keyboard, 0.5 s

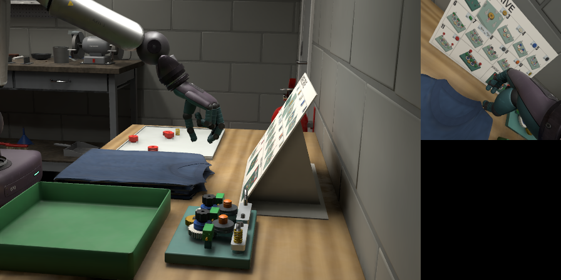R -14 279 1185, 0 100 0, 100 0 -6, 24, tips 15 27 125, 24 66 126, 6 67 126, -10 40 66, -21 39 60. Base. Camera 412, 0 24 97, 100 -2 0

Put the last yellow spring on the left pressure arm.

> a23 f11 w137 q14 x1
